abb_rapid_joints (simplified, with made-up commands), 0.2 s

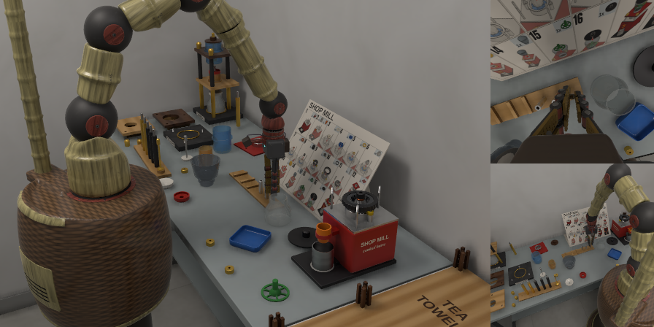R joints 21 17 42 92 0 29 15, 518 -187 62, 0 0 -100, -60 -80 0, 11. Torso joints 260. Camera -686 -1222 907, 65 62 -43, 69 -73 -2
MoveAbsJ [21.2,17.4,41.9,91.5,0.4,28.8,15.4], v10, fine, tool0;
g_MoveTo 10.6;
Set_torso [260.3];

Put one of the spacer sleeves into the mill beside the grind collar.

MoveAbsJ [21.2,15.9,41.3,92.3,0.4,30.2,15.4], v30, fine, tool0;
g_MoveTo 7.9;
